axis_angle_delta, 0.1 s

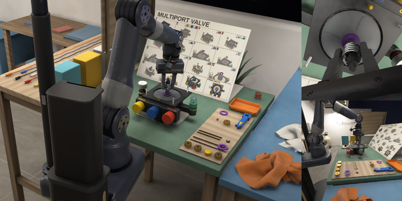R 480 -85 132, 5 5 -100, -47 88 2, 31. Base. Camera -966 -470 870, 84 27 -48, 32 -95 4

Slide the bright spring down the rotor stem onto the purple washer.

position: 0.0 0.0 -1.5; gripper: 2.8
base: 0.0 0.0 0.0
